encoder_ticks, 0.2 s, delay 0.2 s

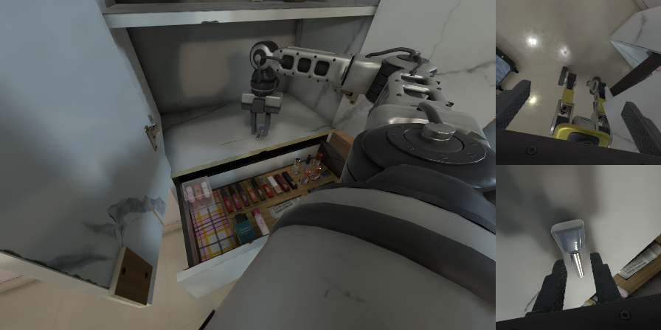R joints 82 85 -80 98 -84 94 -100, 369 -453 993, -5 9 -99, -92 -39 1, 30. L joints 138 36 -101 89 -50 108 -119, 385 165 1270, 0 -2 -100, 9 -100 2, 110. Torso joints 438. Base. Head -50 45. Camera 92 -62 1314, 45 -54 -71, -77 -64 0
2986,3016,1135,3162,1088,3118,915,30,3618,2462,902,3065,1474,3271,693,110,438,0,0,2048,1478,2560

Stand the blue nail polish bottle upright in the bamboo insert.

2941,3016,1107,3465,639,3155,1205,30,3618,2462,902,3065,1473,3271,693,110,438,0,0,2048,1480,2559
